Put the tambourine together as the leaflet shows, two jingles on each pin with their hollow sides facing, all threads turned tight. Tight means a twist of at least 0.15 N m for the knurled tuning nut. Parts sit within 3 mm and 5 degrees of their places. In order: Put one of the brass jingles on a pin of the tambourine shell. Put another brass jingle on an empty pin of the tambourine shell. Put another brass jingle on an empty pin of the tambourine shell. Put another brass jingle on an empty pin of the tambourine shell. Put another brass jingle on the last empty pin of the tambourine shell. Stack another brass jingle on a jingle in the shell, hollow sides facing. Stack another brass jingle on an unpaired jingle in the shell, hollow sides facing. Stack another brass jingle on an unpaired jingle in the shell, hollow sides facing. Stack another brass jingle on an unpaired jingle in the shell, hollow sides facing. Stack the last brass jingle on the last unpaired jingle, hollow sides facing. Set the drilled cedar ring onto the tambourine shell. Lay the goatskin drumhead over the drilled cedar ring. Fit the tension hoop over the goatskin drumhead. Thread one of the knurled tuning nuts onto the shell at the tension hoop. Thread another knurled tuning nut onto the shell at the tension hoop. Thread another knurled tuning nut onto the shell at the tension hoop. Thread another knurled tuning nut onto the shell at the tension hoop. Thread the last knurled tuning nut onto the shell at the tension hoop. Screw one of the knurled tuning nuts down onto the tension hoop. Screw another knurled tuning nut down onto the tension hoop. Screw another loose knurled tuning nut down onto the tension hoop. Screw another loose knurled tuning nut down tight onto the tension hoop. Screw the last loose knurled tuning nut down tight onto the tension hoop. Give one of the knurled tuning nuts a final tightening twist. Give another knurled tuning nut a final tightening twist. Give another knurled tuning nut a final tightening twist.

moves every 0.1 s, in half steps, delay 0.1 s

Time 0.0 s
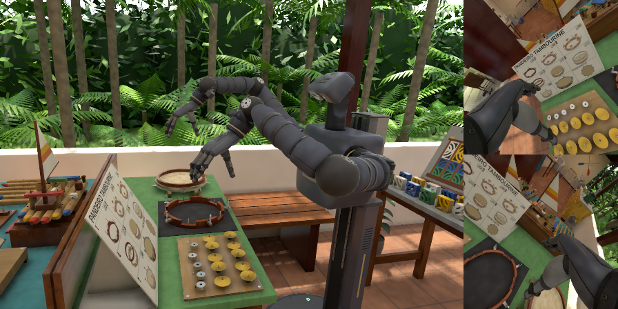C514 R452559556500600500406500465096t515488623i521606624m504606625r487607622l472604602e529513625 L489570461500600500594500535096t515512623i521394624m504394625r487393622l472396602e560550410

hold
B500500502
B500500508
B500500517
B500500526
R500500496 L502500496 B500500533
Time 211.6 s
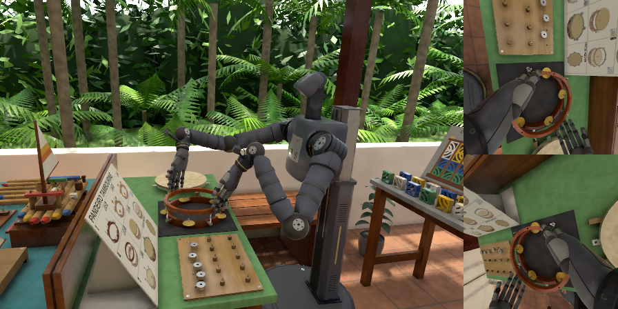C514 R455604560555531423444583494030t555604574i527643596m504653602r482644597l461623585e500590652 L482604536415531543497417556030t555396575i526357597m505346601r483354597l461379588e561626494

R508514492m499496504 L496514506
R508510492r501492508 L496510506r500508509
R508508492 L498508506m499505505r500508509
R508506492m500496504 L498506506
R508506492 L496504506m499505505r500509509e510514510
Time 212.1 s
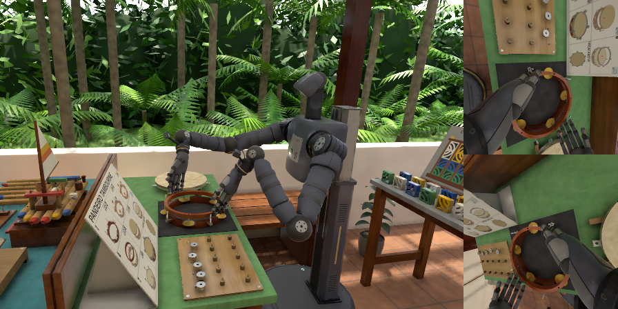C514 R455608560555531423444583494029t555604574i527643596m504653603r482644598l461623585e501592652 L483608536415531542497417556030t555396575i526357597m505346602r483354597l461379588e564627493

R508506492 L496504506e509518518
R508506492 L496506506m499504505r500508508e511518519
R508506490 L496506506r500508507e511514513
R510506490 L496504506e512510507
R510506492 L496504506
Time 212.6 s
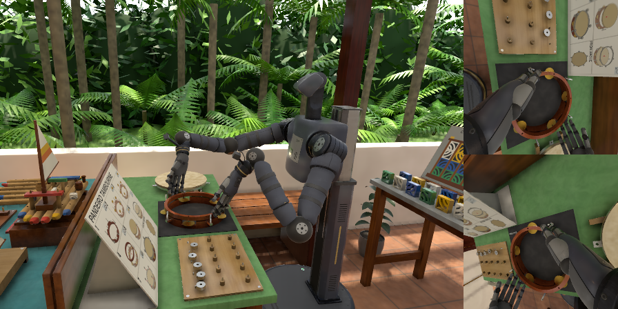C514 R455609560555531423444583494029t555604574i527643596m505653602r483644598l461623585e501593652 L483610536415532543497417556030t555396575i526357597m504347602r482355597l461379588e565630496

R508506492r500493508 L496504508m499504504r500508508
Lr500509509
Rm499496504r500494508 L496500506
Rr500494507
Rr500495506
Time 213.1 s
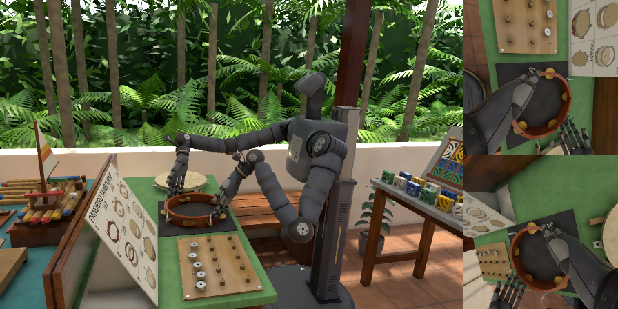C514 R455610560555531423444583494030t555604574i527643596m504653602r482645598l461623585e501593652 L483611536415531542497417556030t555396575i526357597m504347602r482356597l461379588e566631496

Rm499496505 Lr501509509
Rr500494507
hold
Rm500496504r501493507 Lr501508509
Rr501494506 L496498506
R502500496496498494500m500497504 L500498502r500507508
R498500502r500495505 L506498496
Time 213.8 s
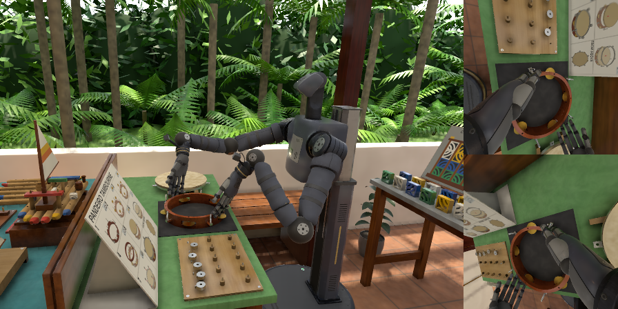C514 R455610560555531423444583494030t555604574i527643596m504653602r482645598l461623585e501593652 L483611536415531543497417556029t555396575i526357597m504347602r483356598l461379588e566631496

R494500506r500495505 L510498492504502504500
R490496508 L512494493m500501501r500504504
R492478506 L508478494m501498498
R496458506m500502497r501498501e490472502 L504458496m501497497
R496442508m500503496r500503496 L500442504m500497497r500496496l500501501
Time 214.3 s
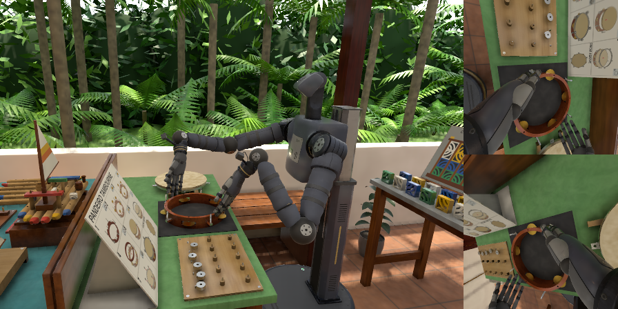C514 R453607562557529423446584492028t555604574i527643596m504650606r482640603l461623585e500591651 L485607534415529544499416555029t555396575i526357597m504349604r482361604l461379588e568631495

R493440520r500505495 L495438516r500495494l499498497
R488460549500504500500 L484460543500506500500r500495494e437476523
R482484577500510500500r500502498 L471484567500510500500e446484532
R480498593500510500500 L466496579500510500500e454490542
R480498595500510500500 L468498581500510500500e458492546
